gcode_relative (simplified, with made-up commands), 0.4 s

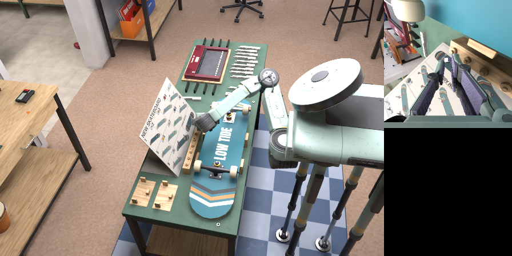R 649 -213 109, 31 -67 -67, -12 68 -73, 12. Base. Camera 317 970 1346, 21 -66 -72, -97 -23 -7

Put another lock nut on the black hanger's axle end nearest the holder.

G91 G1 X-1.2 Y67.6 Z2.3 A9.2 B12.3 C-5.7 S0.4
